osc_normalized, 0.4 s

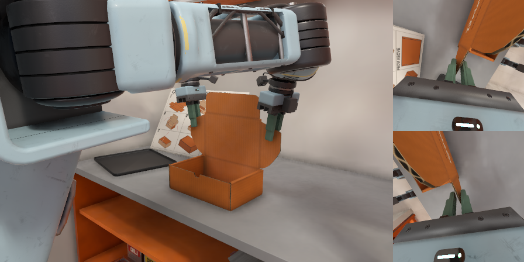R 643 -97 180, 1 18 -98, 100 -8 0, 12. L 630 190 181, 1 -19 -98, -98 -20 3, 12. Base. Camera -78 -561 361, 67 71 -20, 73 -69 -1

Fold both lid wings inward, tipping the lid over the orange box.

[-0.001, 0.003, 0.001, 0.000, 0.000, 0.000, 0.99, -0.002, 0.001, -0.003, 0.007, -0.012, 0.005, 1.00, 0.000, 0.000, 0.000]
